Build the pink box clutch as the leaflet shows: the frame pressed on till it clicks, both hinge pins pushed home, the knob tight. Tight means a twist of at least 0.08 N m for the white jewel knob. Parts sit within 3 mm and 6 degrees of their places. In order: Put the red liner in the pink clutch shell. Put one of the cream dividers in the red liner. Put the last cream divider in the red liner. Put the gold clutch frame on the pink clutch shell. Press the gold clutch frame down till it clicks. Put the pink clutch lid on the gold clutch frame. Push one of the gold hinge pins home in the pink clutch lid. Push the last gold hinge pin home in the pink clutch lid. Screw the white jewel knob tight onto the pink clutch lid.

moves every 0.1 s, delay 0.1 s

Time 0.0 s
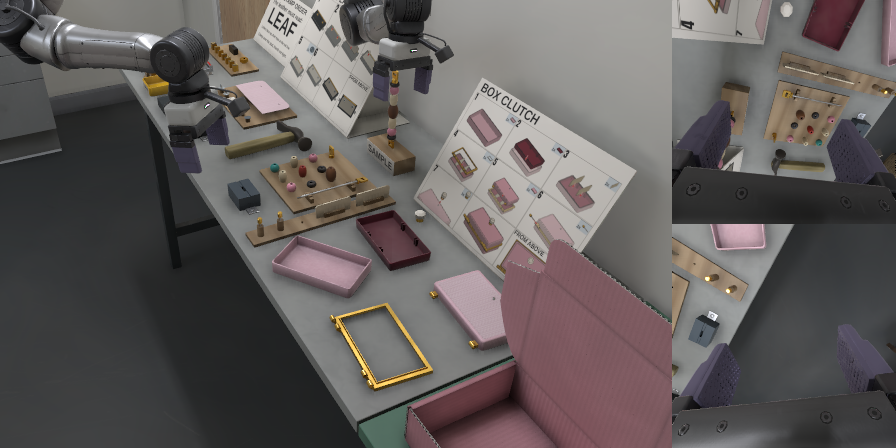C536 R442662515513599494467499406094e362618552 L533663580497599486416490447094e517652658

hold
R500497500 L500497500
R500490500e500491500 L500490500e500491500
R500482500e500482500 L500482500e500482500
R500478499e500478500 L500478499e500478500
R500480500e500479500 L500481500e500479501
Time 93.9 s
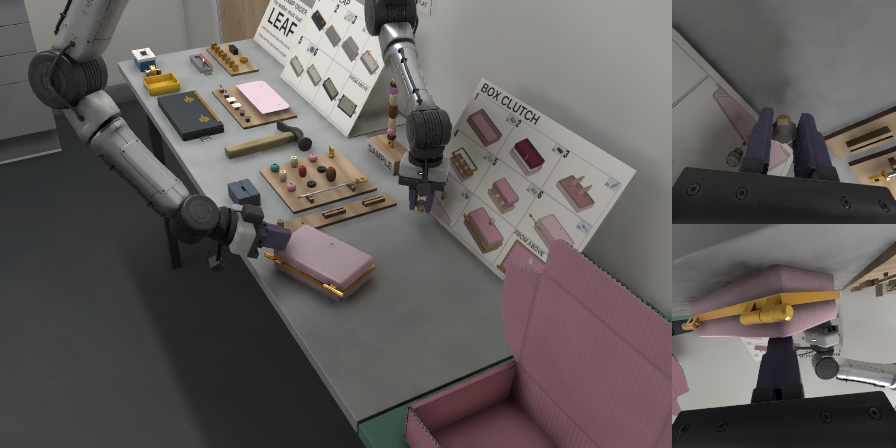C536 R476708516587542524473501596000e384632532 L545714555500600499405500530022e529636629

L492476493
L482482486
L473489479
L465494473e467504475
L461497469e463503470
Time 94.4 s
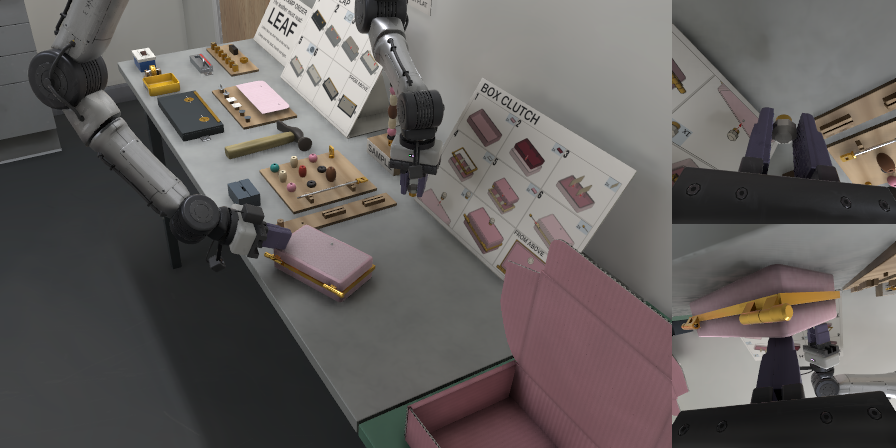C536 R476708516587542524473501596000e384632532 L538703550500600500405500530022e522636628

L458498467e469503470
L459499467e475503470
L458499467e486505471
L458499467e500508472
L461500469e506509472
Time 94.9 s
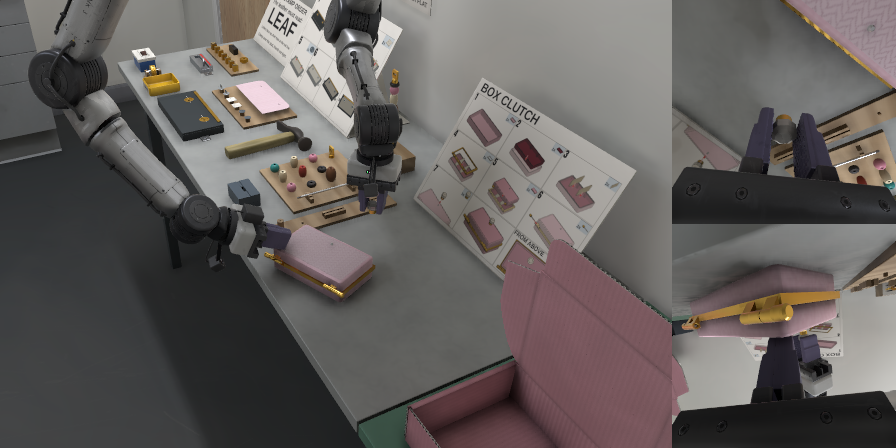C536 R476708516587542524473501596000e384632532 L515702532500600500405500530022e508638612

L464502472e508509472
L470505478e511509475
L480508485e509507481
L490510493
L496508498
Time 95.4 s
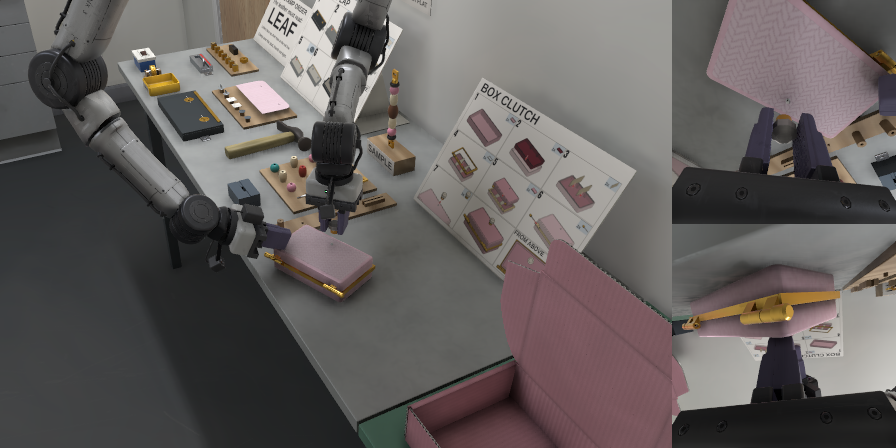C536 R476708516587542524473501596000e384632532 L498704518501600500405501530022e512642598

L500506500
hold
hold
L500500501
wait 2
L500501501
L500502500
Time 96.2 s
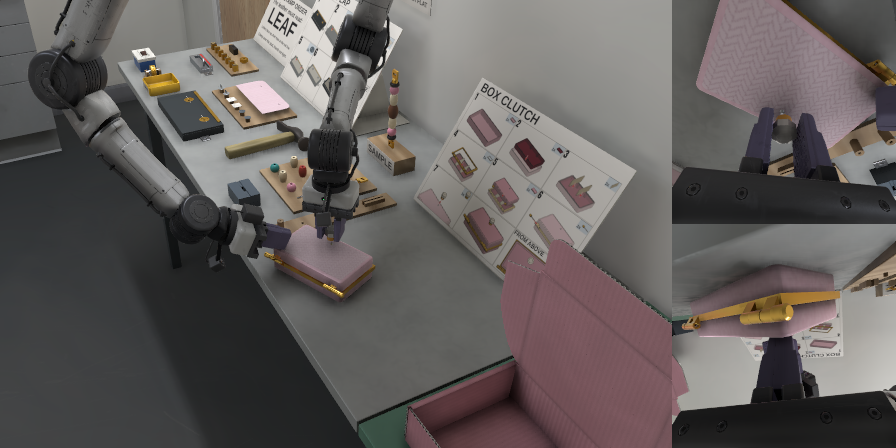C536 R476708516587542524473501596000e384632532 L497706518500600500405500530022e512642596

L501504500
L501504500
L501505500
L500505500
L500503500
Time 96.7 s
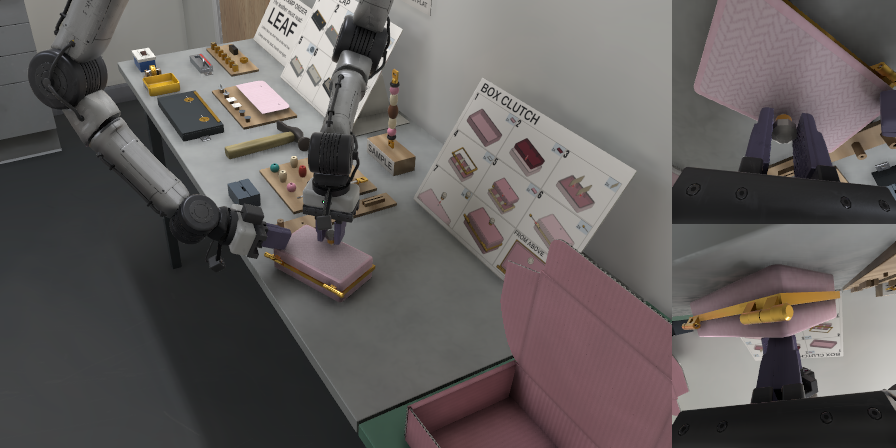C536 R476708516587542524473501596000e384632532 L497708517500600500405500530022e512642596

L500502501
hold
hold
L499502501500523500500e507502499
L499502501500545500500
L500502500500554500500
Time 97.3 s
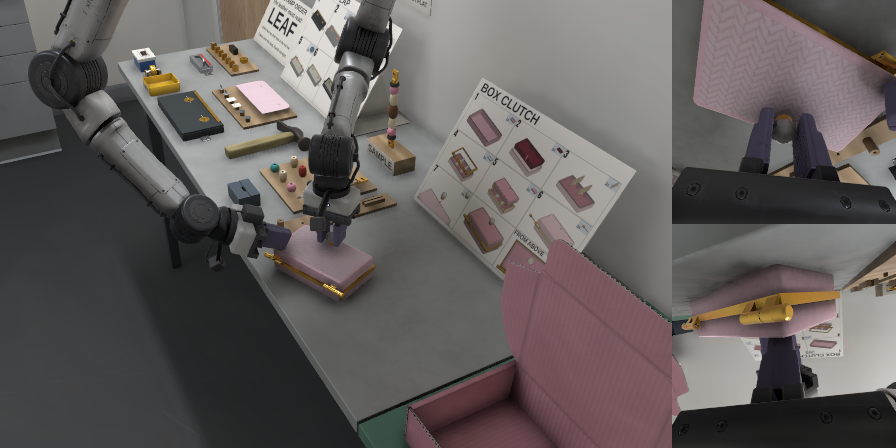C536 R476708516587542524473501596000e384632532 L497709517500600500414500550022e513643595

L500502500500555500500
L500501500500554500500e539507487
L500501500500554500500
L500502500500555500500
L500501500500555500500e536502480
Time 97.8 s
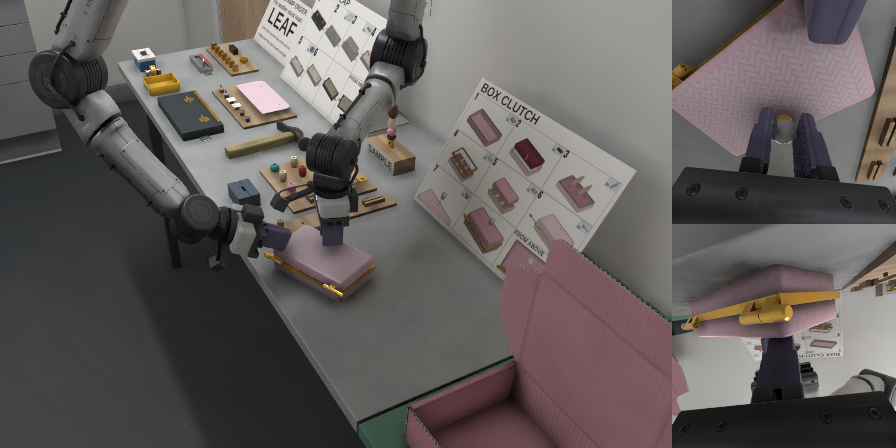C536 R476708516587542524473501596000e384632532 L497709517500600500496500600022e532647590

L500501500500555500500
L500501499500554500500
L500501499500554500500e531496474
L500501499500555500500
L500501499500555500500
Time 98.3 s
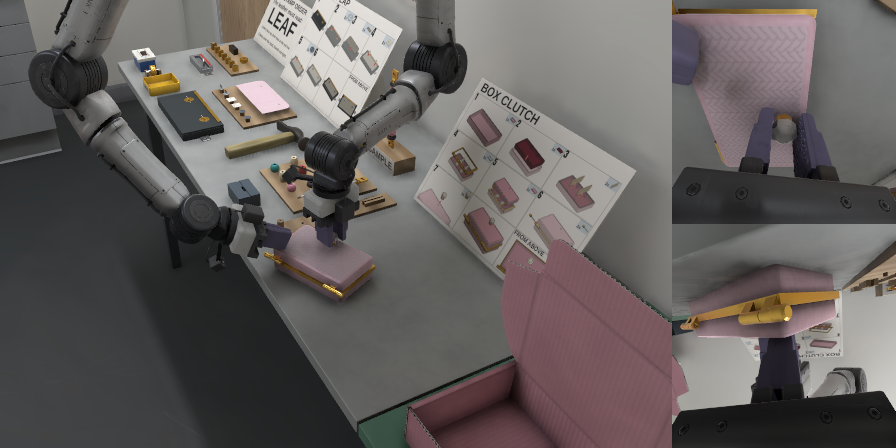C536 R476708517587542524473501596000e384632532 L497709518500600500582500557022e549646579

L500501499500555500500
L499501499500555500500e523490470
L499501499500554500500
L499501500500554501500
L499501500500555501500
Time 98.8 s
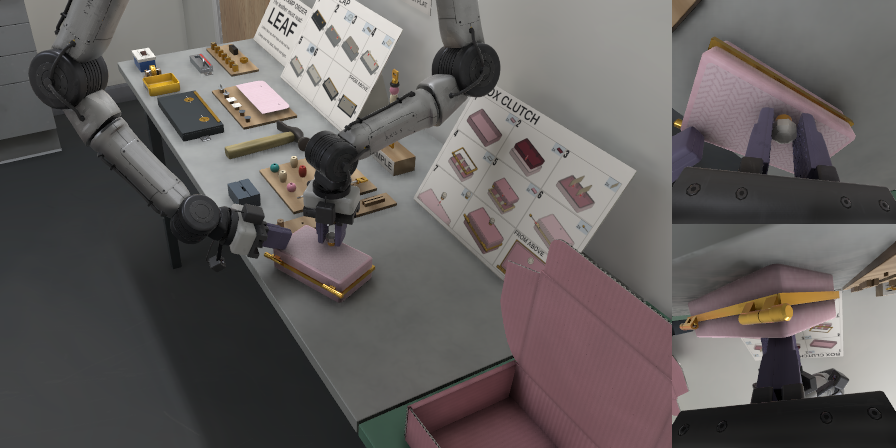C536 R476708516587542524473501596000e384632532 L498709517500600500592500461022e561642564

L499501500500555500500e513485468
L499501500500555500500
L499501500500555501500
L498501500500554501500
L498501501500554500500
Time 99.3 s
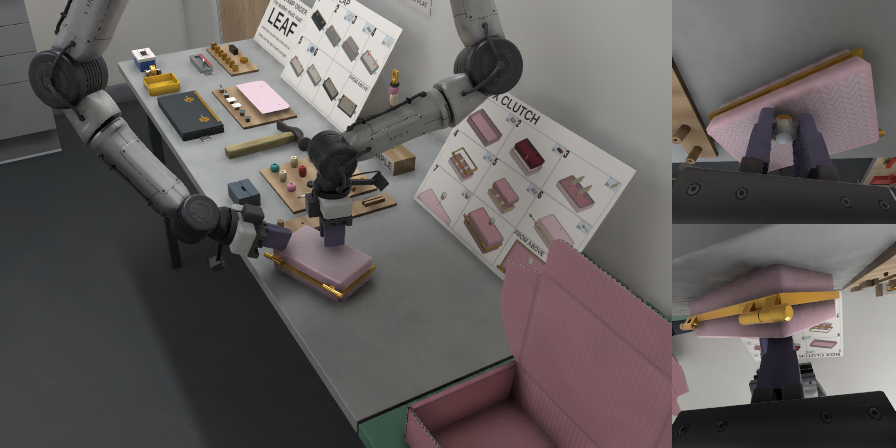C536 R476708516587542524473501596000e384632532 L498709517500600500515500401022e568634548

L498501501500554500500e501481468
L498501501500554500500
L498501501500555500500
L499501501500555501500
L499501502500555500500e494484477
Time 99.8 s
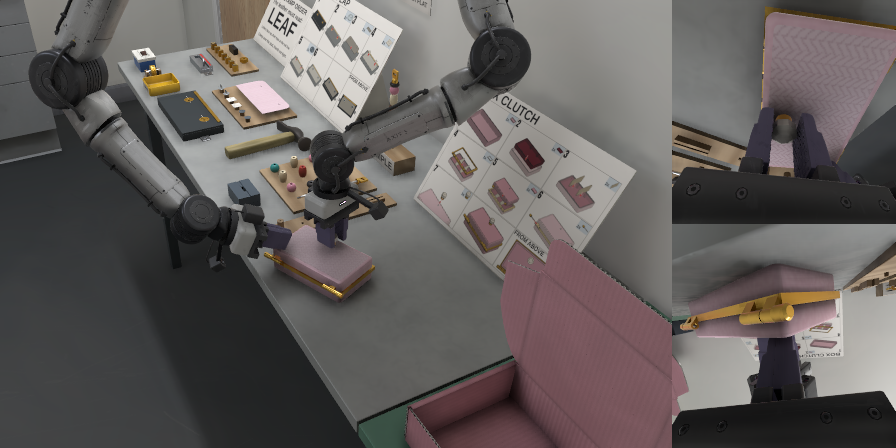C536 R476708516587542524473501596000e384632532 L498709517500600500424500435022e568624532

L499501502500554500500e495489485
L499501502500554500500e498495494
L500501502500554500500e500500500
L500501502500550500500e501501501
L500501502500531500500
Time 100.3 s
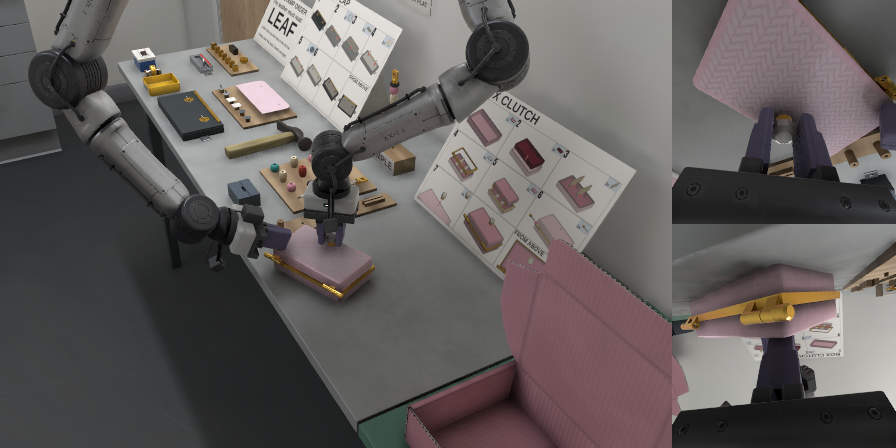C536 R476708516587542524473501596000e384632532 L497709517500600499404500529022e566619525

L500501502500512500500
hold
hold
L500501501500499500514
L500501501500499500512
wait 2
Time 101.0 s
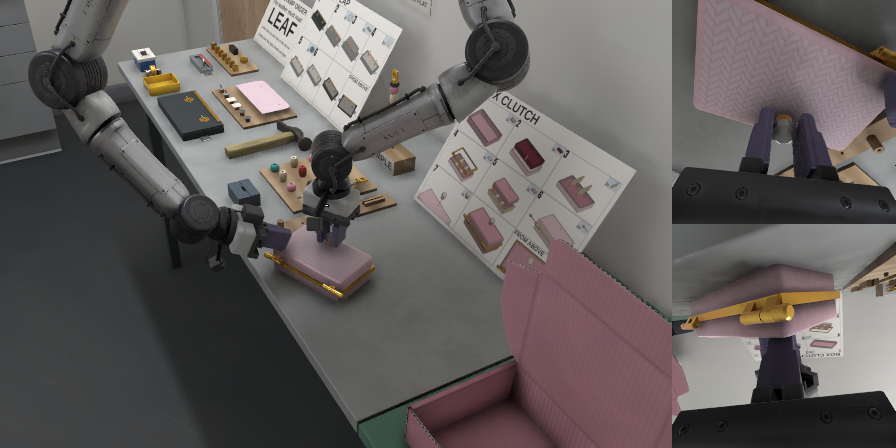C536 R476708516587542524473501596000e384632532 L497709517500600499411500546022e566619524

hold
hold
L500500501500497500500
L500500501500479500500
L500500501500459500500
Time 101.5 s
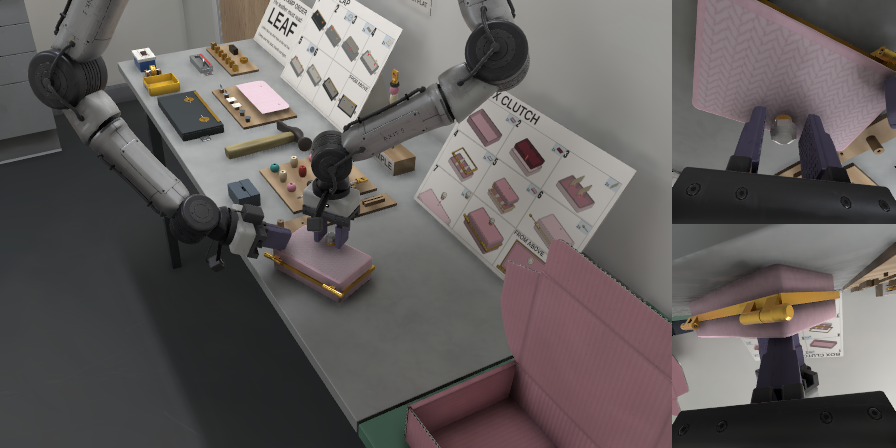C536 R476708516587542524473501596000e384632532 L497709517500600499411500545034e566619524

L501500501500449500500
L500500500500448500500
L500500500500448500500
L500501501500448500500
L500501501500449500500
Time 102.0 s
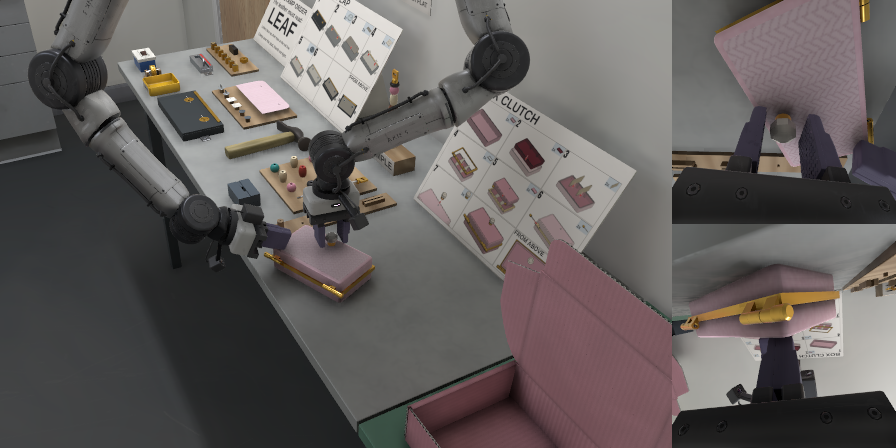C536 R476708516587542524473501596000e384632532 L497709517500600500409500459034e569629538

L500500501500448500500
L501500500500448500500
L500501501500449500500
L500501501500449499500
L500500501500448499500
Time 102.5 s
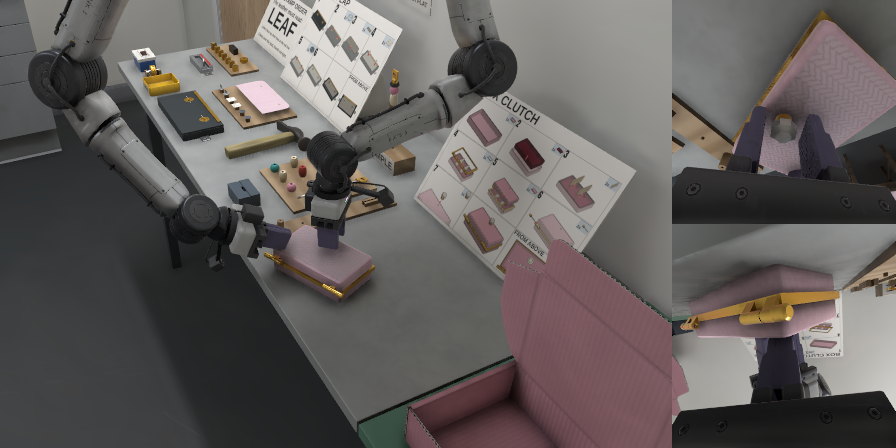C536 R476708516587542524473501596000e384632532 L497709517500600500482500402034e566638554

L500500500499448500500
L500500500499448500500
L500500501500448500500
L499500501500449500500
L500501501500448499500
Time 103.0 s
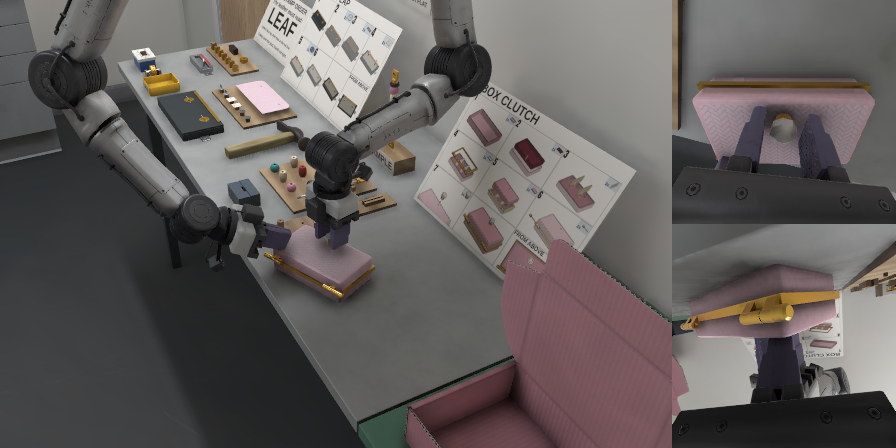C536 R476708516587542524473501596000e384632532 L497709517500600500572500430034e557644570

L500501500500448499500e476505522
L499500500500449500500
L500500500499449500500
L499500501499448500500
L500500501500448500500
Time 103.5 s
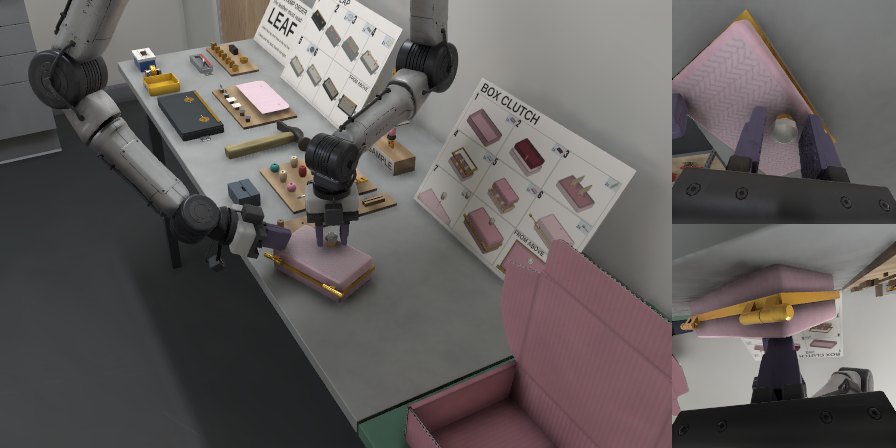C536 R476708516587542524473501596000e384632532 L497709517500600500598500520034e544647583

L500500500500448500500e469499517
L500500500500448499500
L500499500500449499500
L499500501500452500500
L499500501500470500500
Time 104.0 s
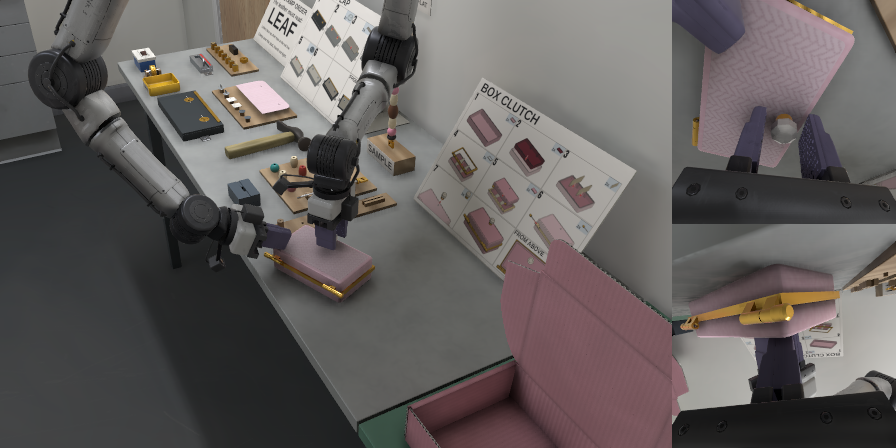C536 R476708516587542524473501596000e384632532 L498709517500600500538500592034e525646592

hold
hold
L501500500499500500482
hold
hold
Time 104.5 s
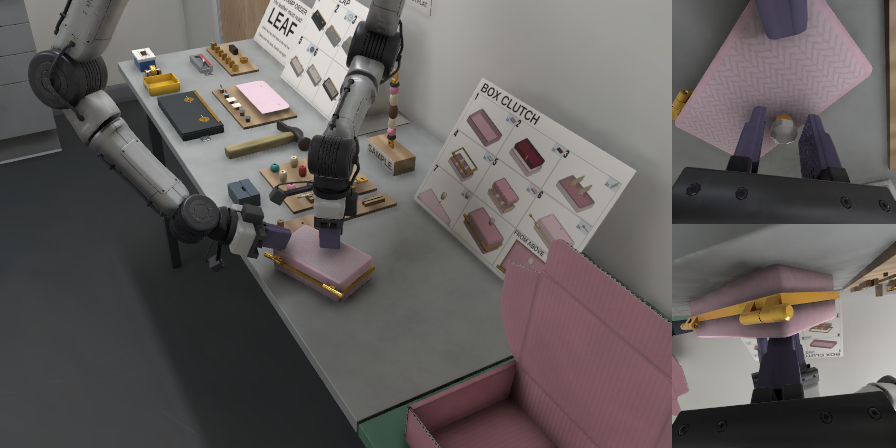C536 R476708516587542524473501596000e384632532 L497709517499600500512500599034e519645594

hold
hold
hold
hold
hold
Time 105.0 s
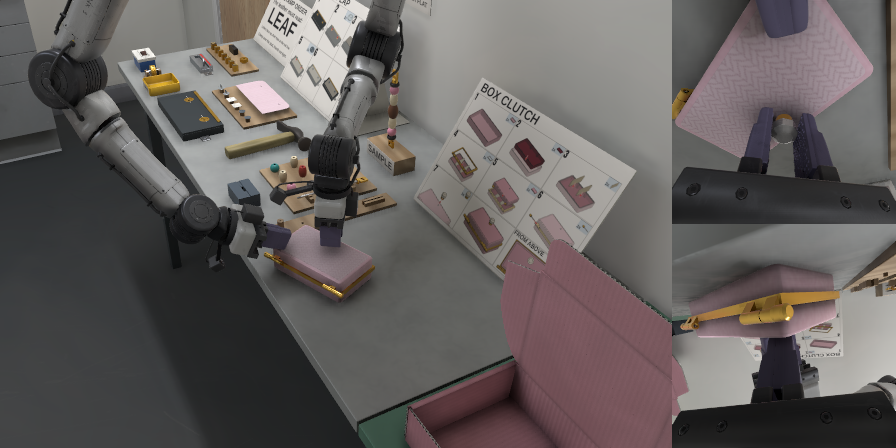C536 R476708516587542524473501596000e384632532 L497709517499600499512501599023e519645594

L500500501501504500500e506501498
L500500501500522500493e519504494
L500500501500541500504
L500500500500550499500
L500500500500552500500
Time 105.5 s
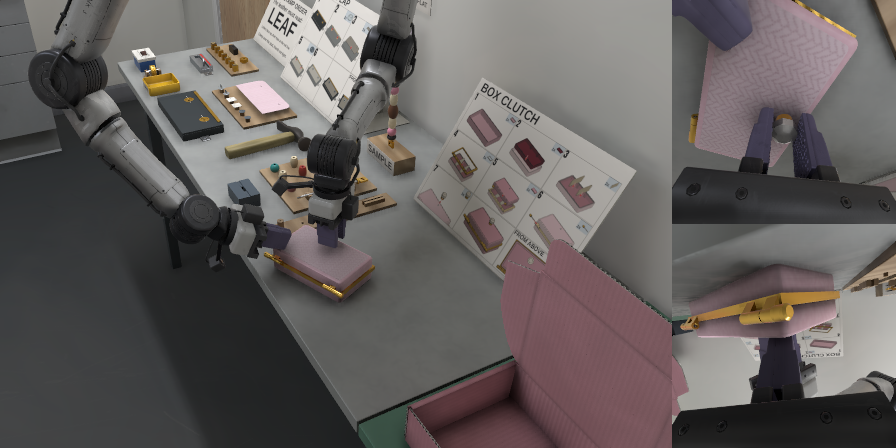C536 R476708516587542524473501596000e384632532 L497709517500600500551500586022e526646592

L500500500500552500500e536503481
L500500500500552500500
L500500500500552500500
L500500500500552500500
L500500500500552500500
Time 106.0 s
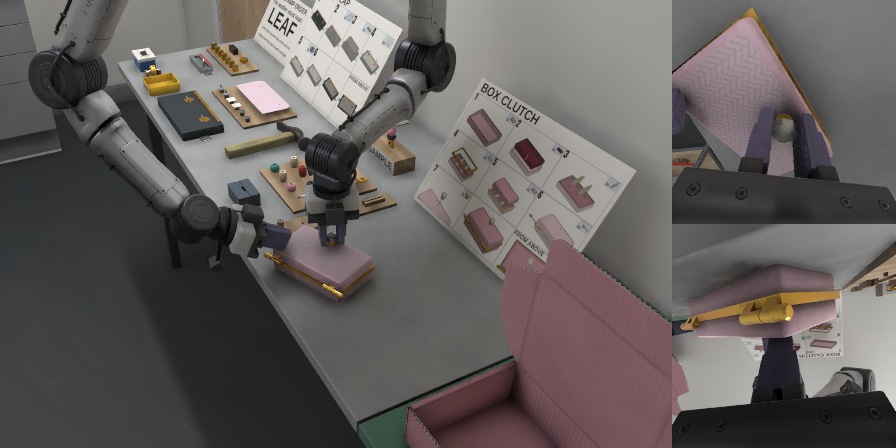C536 R476708516587542524473501596000e384632532 L497709517500600500600500506022e544647583

L500500500500552500500e527494474
L500500500500551500500
L500500500500552500500
L500500500499552500500
L500500500499552500500
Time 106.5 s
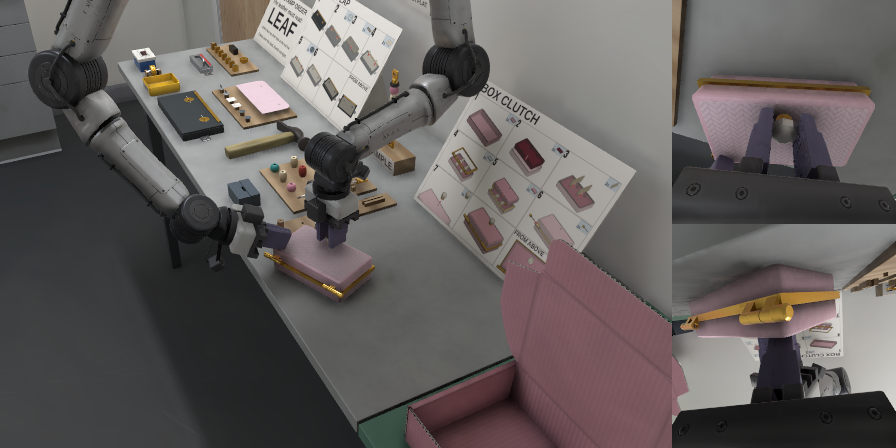C536 R476708516587542524473501596000e384632532 L497709517500600500561500420022e558644569

L500500500500551500500
L500500500500552500500e515486469
L500500500499552500500
L500500500500552500500
L500499500500552500500
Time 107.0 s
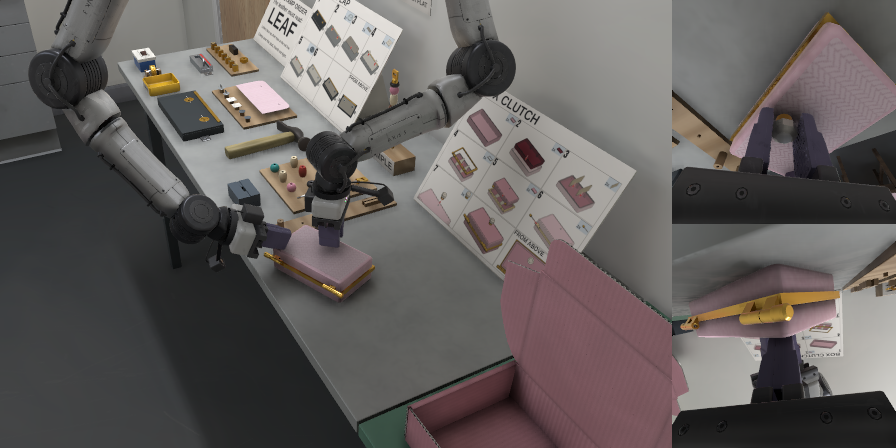C536 R476708516587542524473501596000e384632532 L497709517500600500469500405022e566637554

L500499500499552500500
L500499500500551500500
L500499500500551500500
L500499500500552500500
L500499500500552500500
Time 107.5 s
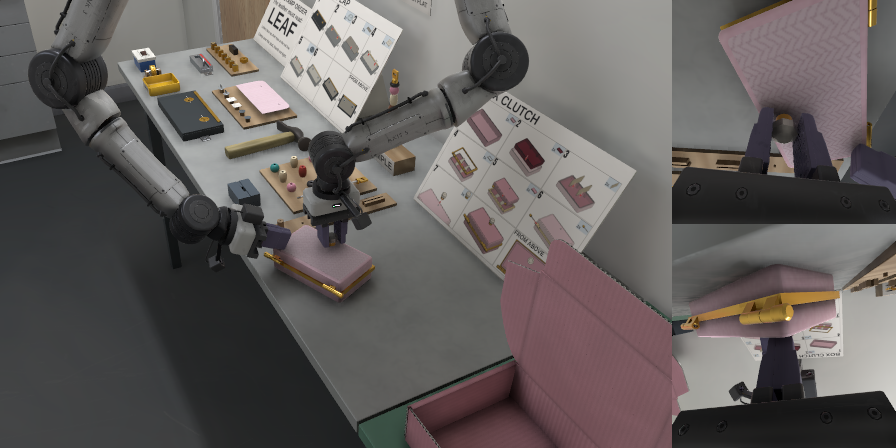C536 R476708516587542524473501596000e384632532 L497709517500600500404500472022e569629538

L500499500500552501500
L500499500500549501500
L500499500500530500500
L500499500500511500500
hold
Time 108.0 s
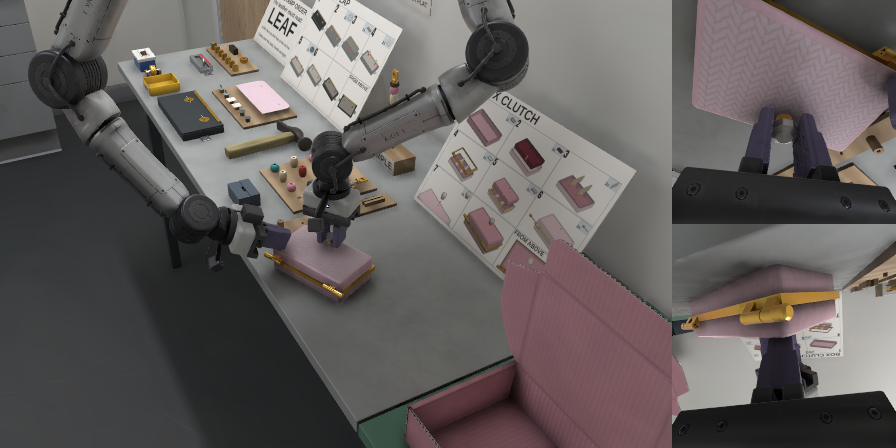C536 R476708516587542524473501596000e384632532 L497709517500600500411500546022e566620525

hold
L500499500500499500515
L500499500500499500511
hold
hold
hold
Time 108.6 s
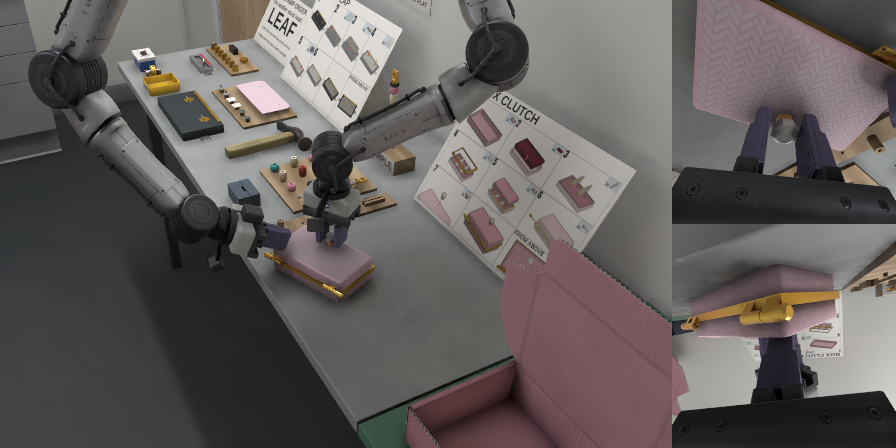C536 R476708516587542524473501596000e384632532 L498709517500600500411500546032e566620525

hold
L499500501500497500500
L499500501500479500500
L500501501500459500500
L500501501500450500500
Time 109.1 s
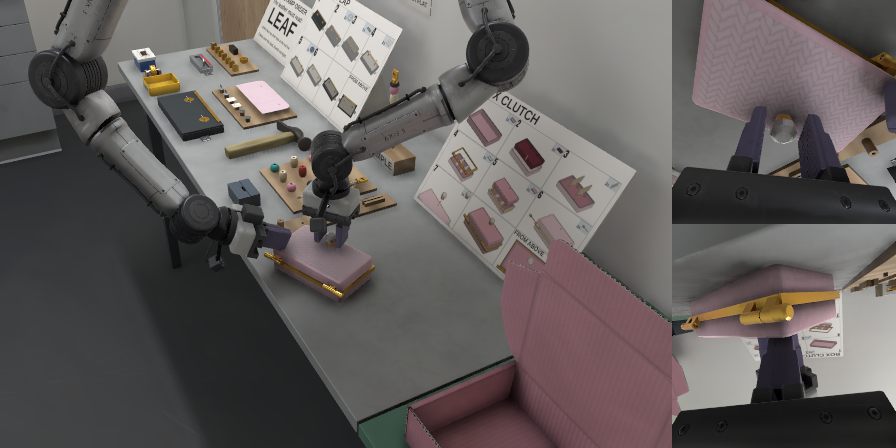C536 R476708516587542524473501596000e384632532 L497709517500600500406500534033e567621527

L500500501499448500500
L500500501499448500500
L500501501500448500500
L500501500500448500500e497515526
L500500500500448500500
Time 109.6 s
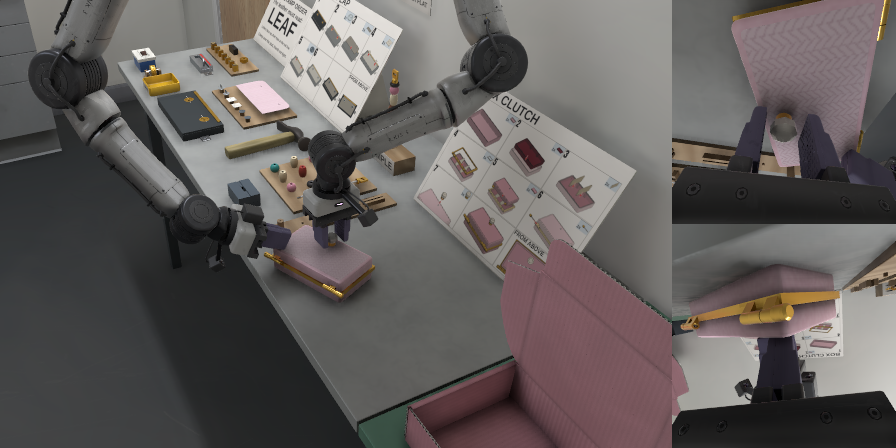C536 R476708516587542524473501596000e384632532 L497709517500600500418500442033e568631543

L500500501500448500500
L500500501500449500500
L500500501500448500500
L500501501500448499500
L500501501500449499500
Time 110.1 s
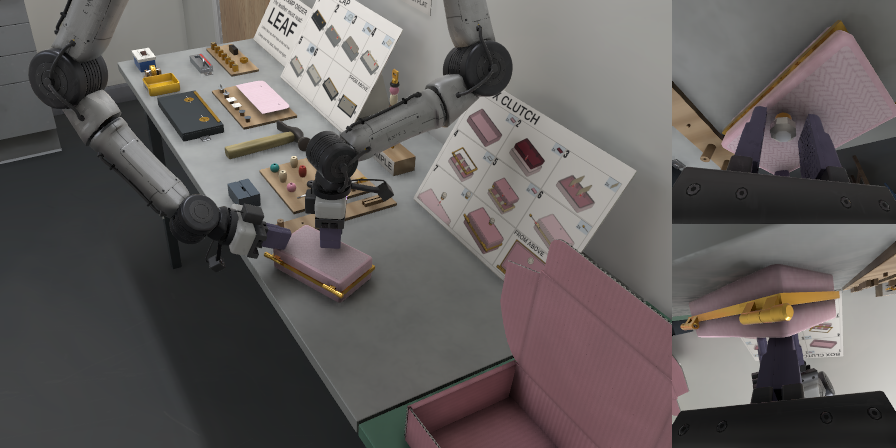C536 R476708516587542524473501596000e384631532 L497709517500600500502500400033e565639558

L500500500499449500500
L500500500499448500500
L499500501500448500500e481509524
L499500501500448500500
L500500500500448500500
